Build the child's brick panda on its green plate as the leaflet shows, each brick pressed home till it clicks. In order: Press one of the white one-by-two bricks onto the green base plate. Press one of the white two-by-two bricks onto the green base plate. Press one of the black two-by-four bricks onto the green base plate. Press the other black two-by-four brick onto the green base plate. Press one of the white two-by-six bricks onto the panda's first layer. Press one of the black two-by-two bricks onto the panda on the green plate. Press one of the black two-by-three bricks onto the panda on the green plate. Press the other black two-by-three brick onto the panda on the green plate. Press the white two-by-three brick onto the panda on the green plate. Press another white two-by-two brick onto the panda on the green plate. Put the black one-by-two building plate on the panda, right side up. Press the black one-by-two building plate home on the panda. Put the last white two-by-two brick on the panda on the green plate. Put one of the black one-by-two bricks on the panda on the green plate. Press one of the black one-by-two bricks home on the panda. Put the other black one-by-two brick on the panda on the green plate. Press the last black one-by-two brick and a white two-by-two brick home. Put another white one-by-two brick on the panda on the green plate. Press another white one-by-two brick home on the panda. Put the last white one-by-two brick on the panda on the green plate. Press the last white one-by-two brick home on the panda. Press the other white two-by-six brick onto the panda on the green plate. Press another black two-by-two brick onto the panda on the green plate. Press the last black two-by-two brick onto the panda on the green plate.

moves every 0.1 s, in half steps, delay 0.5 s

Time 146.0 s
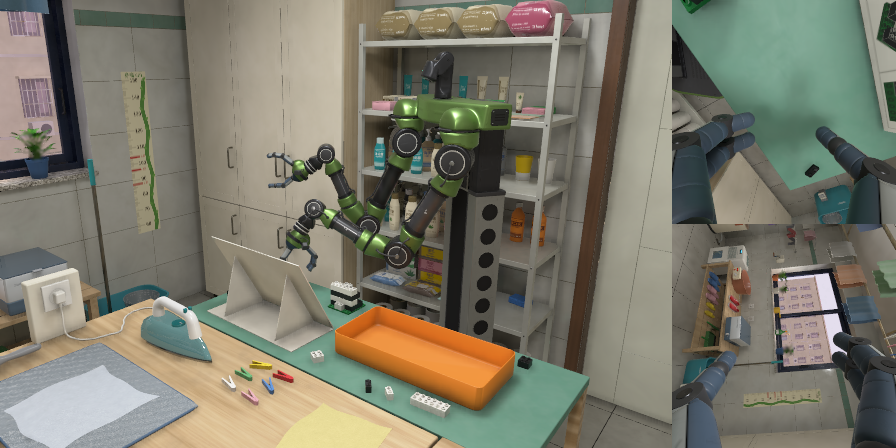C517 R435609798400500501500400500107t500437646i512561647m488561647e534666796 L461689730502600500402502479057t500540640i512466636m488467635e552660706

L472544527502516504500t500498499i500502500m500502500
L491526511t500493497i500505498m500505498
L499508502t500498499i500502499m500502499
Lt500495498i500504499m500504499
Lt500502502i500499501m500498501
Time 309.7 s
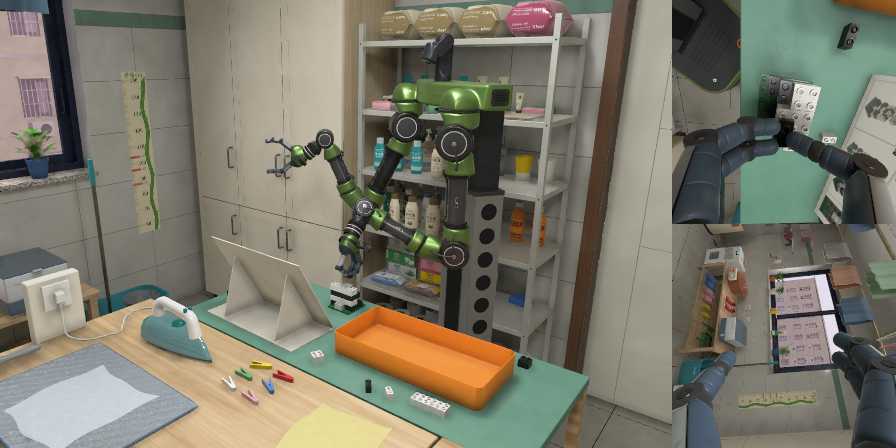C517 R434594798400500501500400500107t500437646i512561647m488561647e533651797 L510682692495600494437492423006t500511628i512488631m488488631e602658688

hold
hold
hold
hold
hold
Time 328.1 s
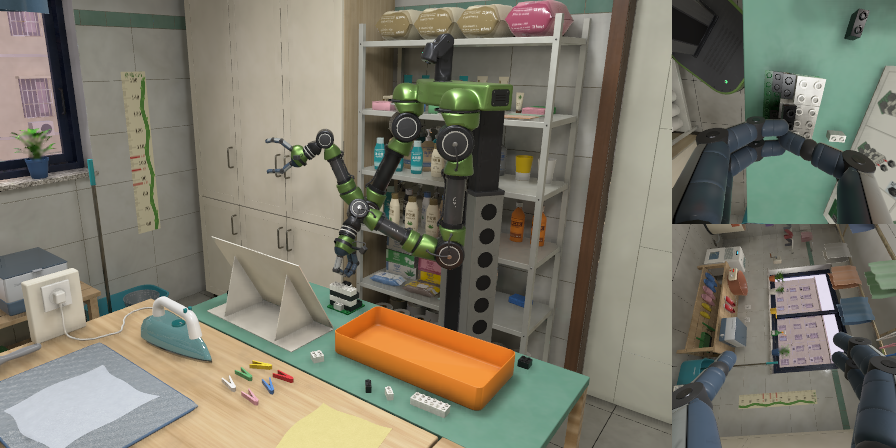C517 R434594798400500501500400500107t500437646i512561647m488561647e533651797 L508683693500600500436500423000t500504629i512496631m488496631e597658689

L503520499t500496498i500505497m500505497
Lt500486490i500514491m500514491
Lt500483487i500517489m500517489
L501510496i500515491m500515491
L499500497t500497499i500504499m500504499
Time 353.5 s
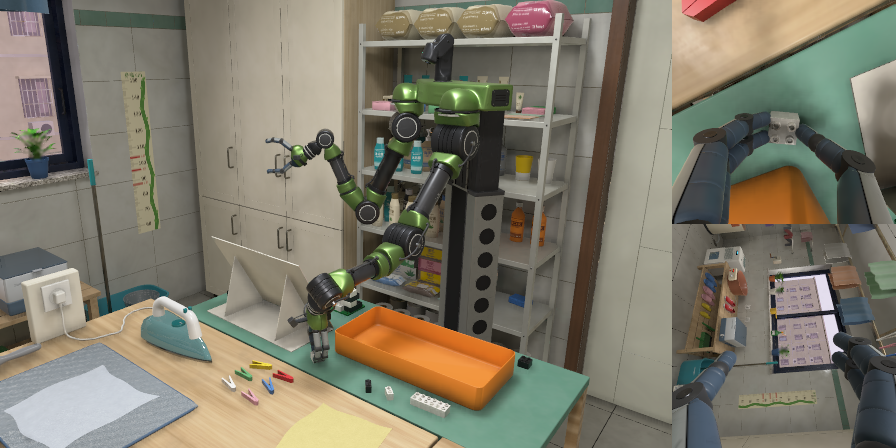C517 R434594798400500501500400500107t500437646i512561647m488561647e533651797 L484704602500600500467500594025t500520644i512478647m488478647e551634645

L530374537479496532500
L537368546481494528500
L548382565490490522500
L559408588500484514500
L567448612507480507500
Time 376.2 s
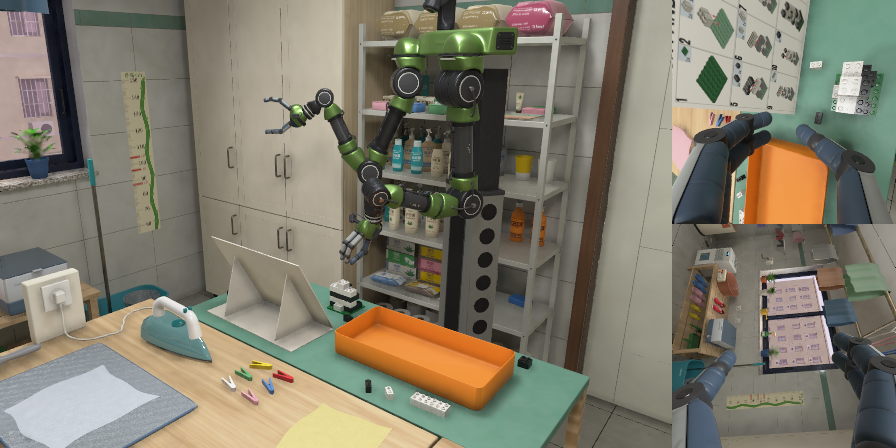C517 R434555798400500501500400500107t500437646i512561647m488561647e535610797 L510655662447583483556549567026t500522646i512479647m488479647e607615695

R503550499e500550500 L503550499e498550499
R503550499e500550500 L503550499e498550499
R503546499e497548501 L502548501e498550499
R503548499e498550499 L502548501e498550499
R503544499e496548499 L502544501e497552498
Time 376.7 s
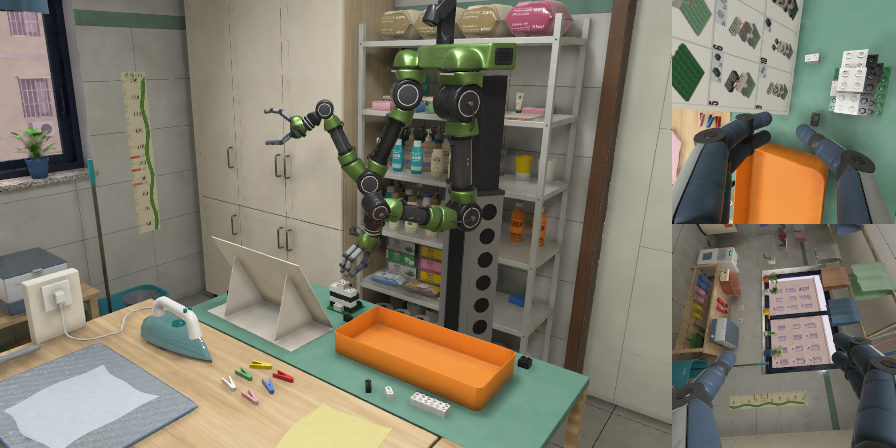C517 R434566798400500501500400500107t500437646i512561647m488561647e535621797 L510666662447583483556549567026t500522646i512479647m488479647e607627695

R503538502e487546501 L503536499e495552497
R503522502e487532501 L501524498e495538497
hold
hold
R503500499
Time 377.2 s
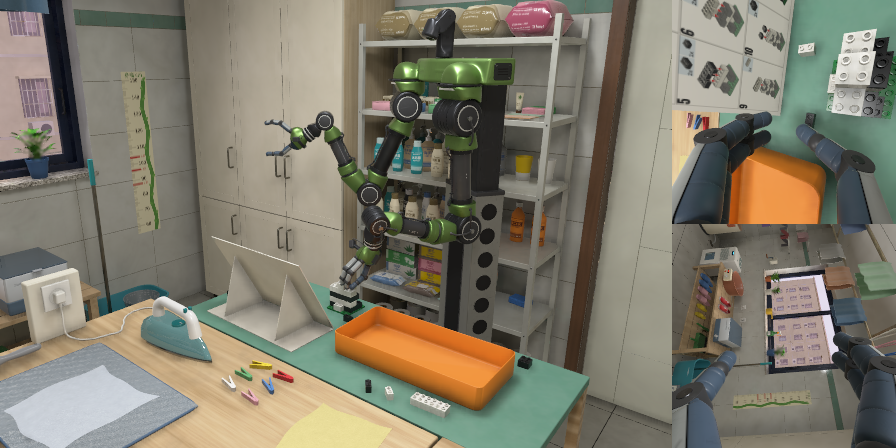C517 R434578798400500501500400500107t500437646i512561647m488561647e535634797 L510679663447583483556549567026t500522646i512479647m488479647e607640695

hold
hold
L502500501
L502498501504492501500t500507500i500494500m500494500
L500492500518474502500t500510500i500490500m500490500
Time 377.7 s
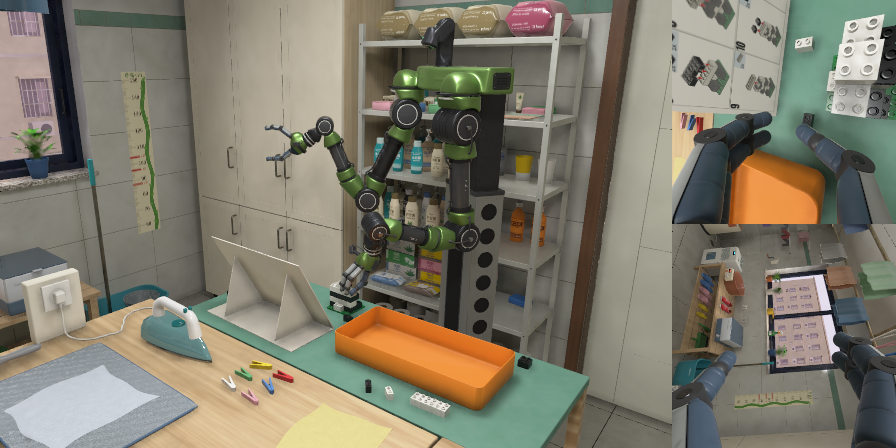C517 R434581798400500501500400500107t500437646i512561647m488561647e533638797 L510681662447583483556549567026t500522646i512479647m488479647e607645694

L499490497532450499500i500491500
L496492495545428489500
L493502493555412475500
L490512493555404460500
L492528494551400452500
L492546497541398450500
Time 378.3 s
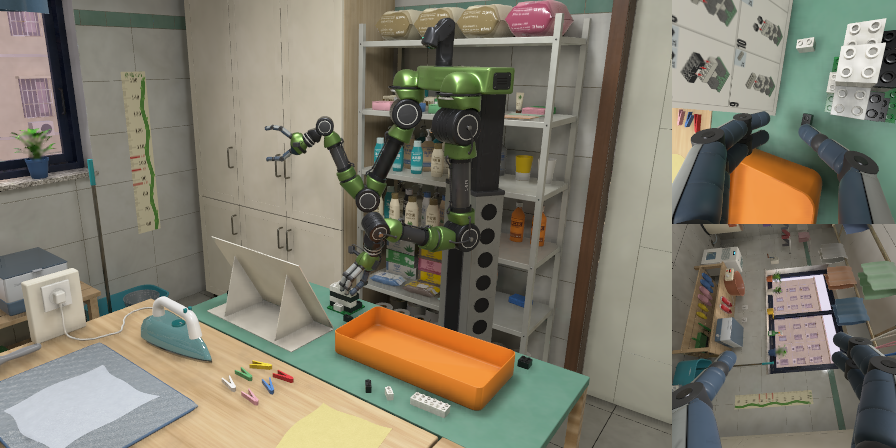C517 R434581798400500501500400500107t500437646i512561647m488561647e533638797 L510681662448583483551547572035t500527646i512475647m488475647e607645695

L495564497530408455500
L498576499518434469500
L501570498508462484500
L503544499
hold
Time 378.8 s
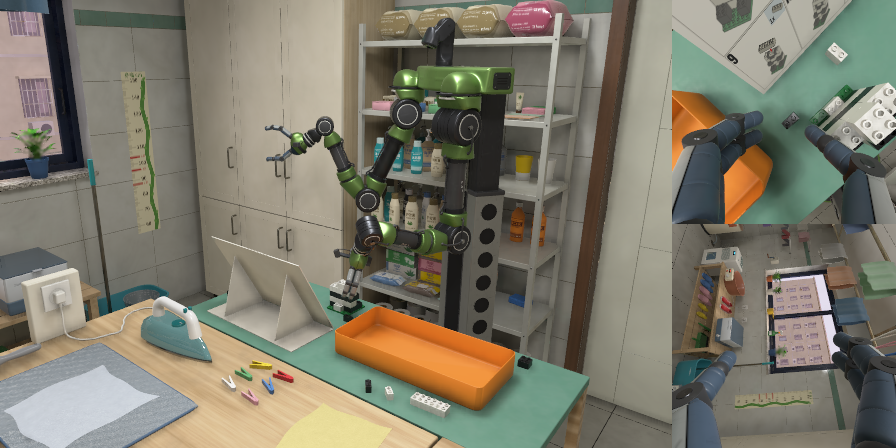C517 R434581798400500501500400500107t500437646i512561647m488561647e533638797 L508683661475597491497509600046t500532646i512469647m488469647e597645690

L502504501500500500500
hold
hold
hold
hold
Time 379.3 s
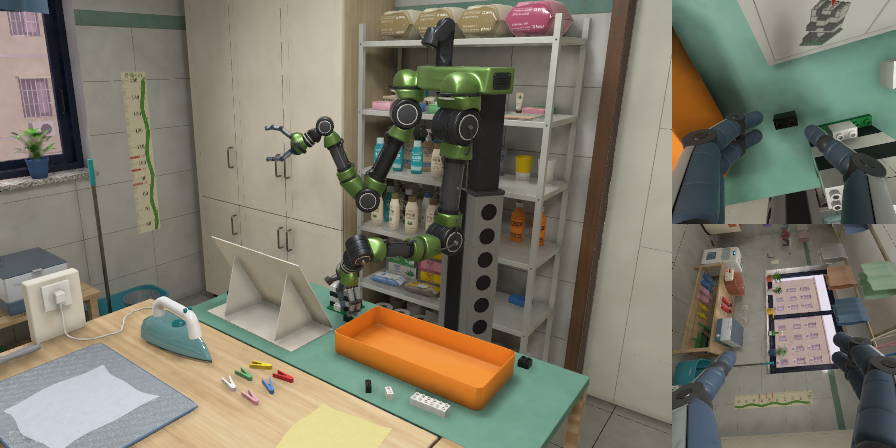C517 R434581798400500501500400500107t500437646i512561647m488561647e533638797 L508697661500600500453500588046t500532646i512469647m488469647e592645687

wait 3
L500514500
L500526500
L500532500
L501528498
L501518498501498503500
hold
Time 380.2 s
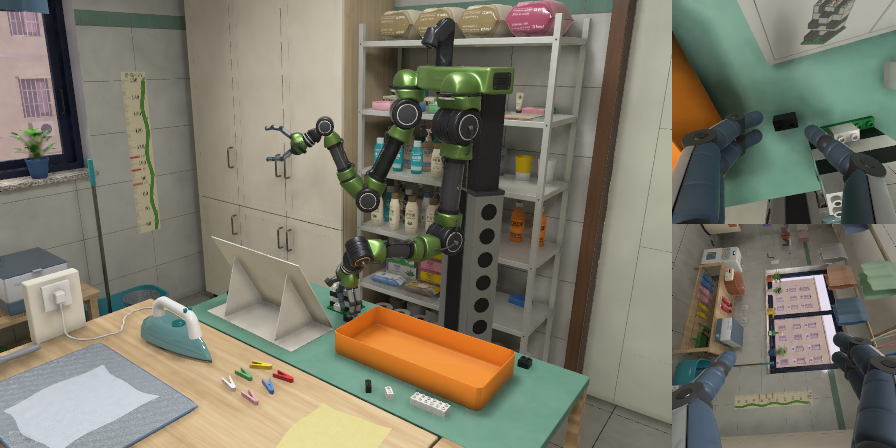C517 R434581798400500501500400500107t500437646i512561647m488561647e533638797 L508698661500600500453500588046t500532646i512469647m488469647e592645687

hold
L502498501500500500500
hold
Lt500491500m500508500
Lm500515500
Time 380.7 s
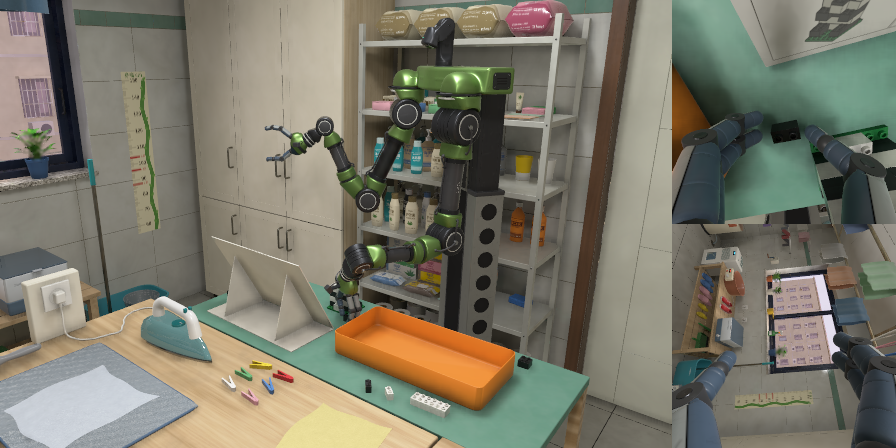C517 R434581798400500501500400500107t500437646i512561647m488561647e533638797 L508704661500600500452500588046t500532646i512469647m488469647e592645687

Lt500492500m500515500
hold
Lt500497500m500509499
Lt500495499m500513497
Lt500493498m500517495
Lt500491498m500519494
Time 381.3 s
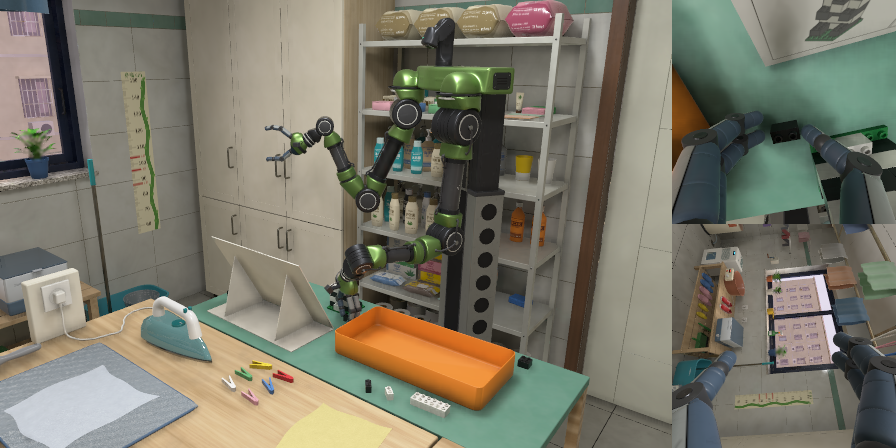C517 R434581798400500501500400500107t500437646i512561647m488561647e533638797 L508704661500600500452500588037t500526646i512469647m488475647e592645687

Lt500489497m500521492
Lt500486496m500521491
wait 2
L502466501500502500500
L502432501498508503500
L504402505489530524500
L511398509480552544500
L514414514469576554500
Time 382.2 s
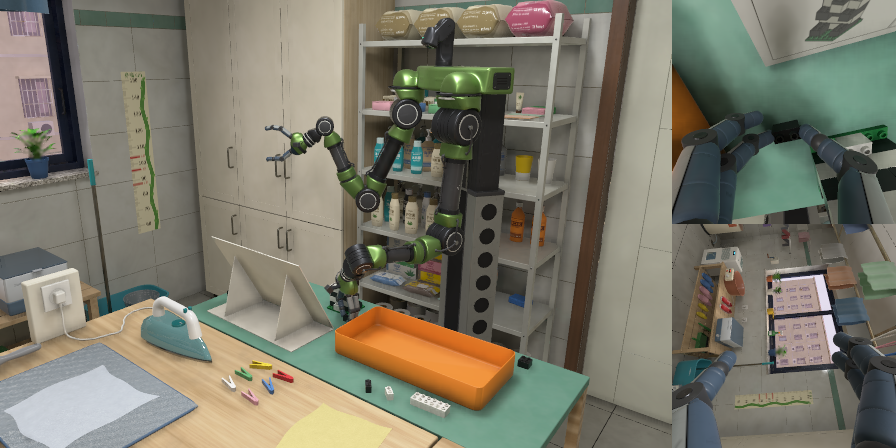C517 R434581798400500501500400500107t500437646i512561647m488561647e533638797 L508704661500600500452500588032t500525646i512469647m488483648e592645687

L513438516460590553500
L509462518451600544500
L507476519445602533500
L507484519438602524500
L507488519434602516500
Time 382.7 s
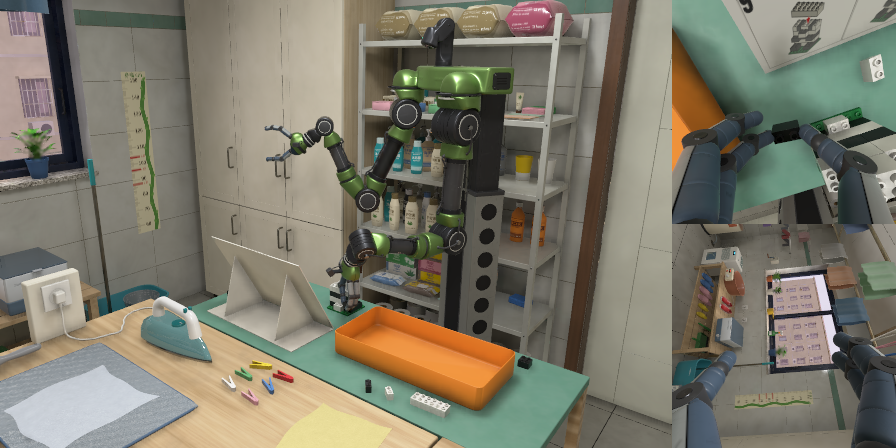C517 R433581798400500501500400500107t500437646i512561647m488561647e533638797 L508690661487599495466500594031t500525646i512469647m488483648e596645689

L508488520431602507500
L508488520429600498500
L507488519426598492500
L505488518427598487500
L505488518428598481500
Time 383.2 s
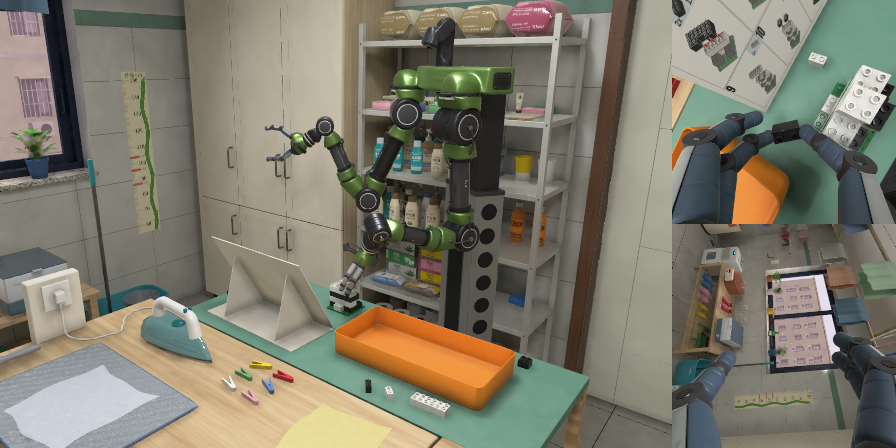C517 R434581798400500501500400500107t500437646i512561647m488561647e533638797 L509680665449585485534536587031t500525646i512469647m488483648e607645695

L503488517430598475500
L503486517433598470500
L503486517440600464500
L504486515446602459500
L503488514451602455500
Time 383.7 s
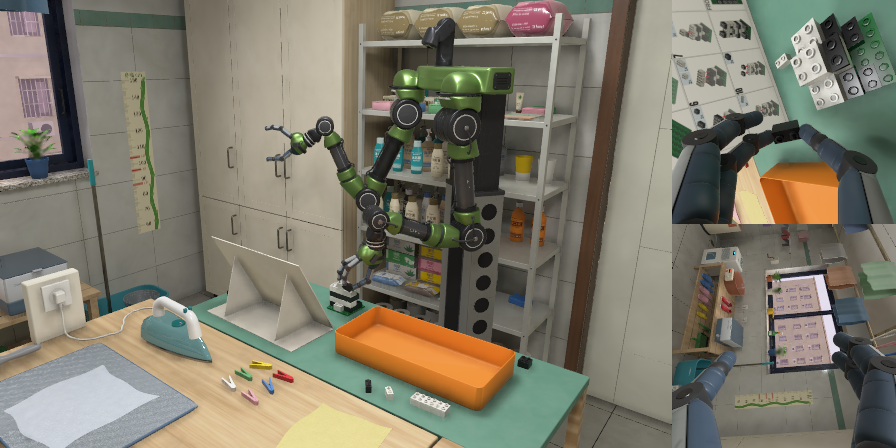C517 R434581798400500501500400500107t500437646i512561647m488561647e533638797 L510677669438577486576564511031t500525646i512469647m488483648e613644693

L500488514460604452500
L500488514468606447500
L500488514478606442500
L501488513487604441500
L500488514489608455500
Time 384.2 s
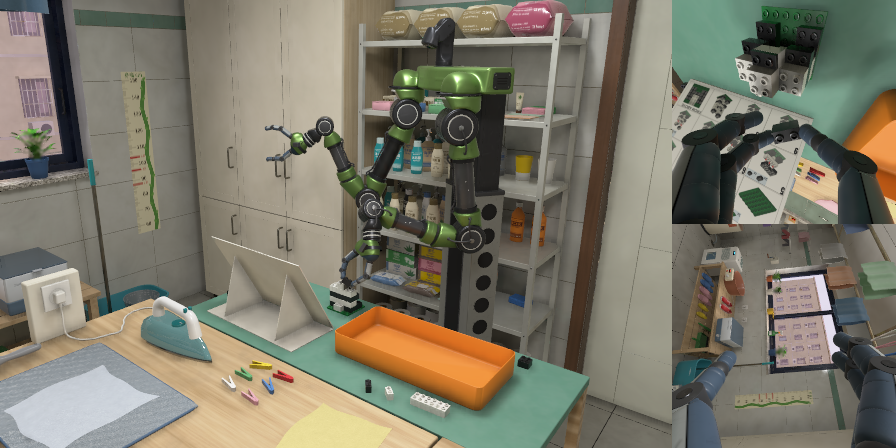C517 R434581798400500501500400500107t500437646i512561647m488561647e533638797 L510675673449585492562531428031t500525646i512469647m488483648e611644690

L503490514493614471500
L507496514494616487500
L508504513497610498500
L507518512498584503500
L504528508499556504500
